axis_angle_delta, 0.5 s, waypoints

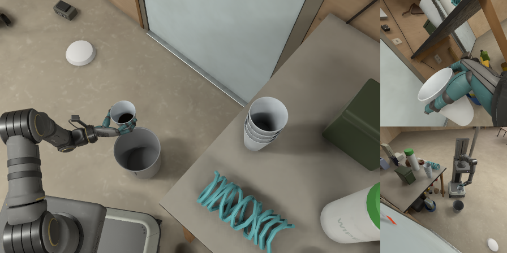R 499 -75 799, 90 -42 -11, -42 -91 3, 81, tips 12 -12 102, 17 85 106, 4 78 106. Camera 66 -374 1879, 37 5 -93, 15 -99 0

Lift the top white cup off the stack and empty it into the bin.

position: 0.0 0.0 -13.3; rotation: -0.26 -0.35 -0.90 0.1; gripper: 6.6; thumb: 0.1 1.0 0.2; index: 0.0 -0.8 0.2; middle: 0.0 -0.2 0.0
